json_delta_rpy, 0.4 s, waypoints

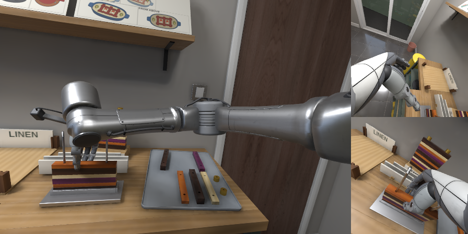R 719 -62 116, 7 11 -99, 83 -56 -1, 24, tips 15 29 134, 25 69 136, 7 70 135, -11 69 131. L 575 230 370, 64 -49 -59, -36 -87 33, 104, tips 9 10 133, 25 -112 135, 7 -113 135, -11 -113 131. Base. Camera 195 89 386, 66 -72 -21, -72 -69 9

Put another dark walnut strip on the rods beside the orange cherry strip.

{"right": {"position": {"x": 0.1, "y": 0.1, "z": 4.1}, "grip": 0.31, "thumb": {"thumb_x": -0.3, "thumb_y": -2.1, "thumb_z": 0.1}, "index": {"index_x": 0.0, "index_y": 5.8, "index_z": 0.0}, "middle": {"middle_x": 0.0, "middle_y": 4.3, "middle_z": 0.0}, "ring": {"ring_x": 0.0, "ring_y": 4.8, "ring_z": 0.0}}, "left": {"position": {"x": 0.0, "y": -0.1, "z": 0.0}, "rotation": {"roll": 0.1, "pitch": -0.1, "yaw": 0.0}}}
